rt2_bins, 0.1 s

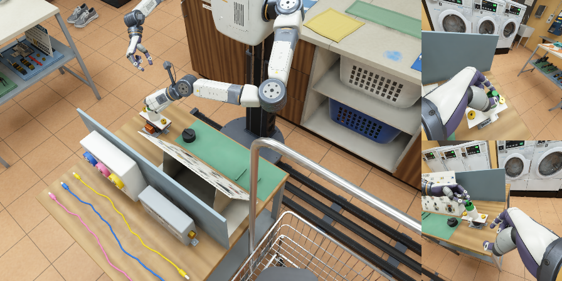R 426 -278 182, -1 70 -71, 100 1 0, 22, tips 15 21 124, 15 72 125, 7 44 74, -10 41 66, -22 39 60. L 563 -107 174, -13 -73 -67, -99 17 1, 4, tips 15 -33 124, 16 -58 125, 7 -45 63, -10 -43 56, -22 -42 51. Base. Camera 1075 786 1146, -41 -45 -79, -65 75 -8

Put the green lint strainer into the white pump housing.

0 128 128 128 128 128 128 198 128 128 128 128 128 128 128 128 128 128 128 128 128 128 128 128 128 128 128 128 128 255 128 128 128 128 128 128 128 128 128 128 128 128 128 128 128 128 128 128
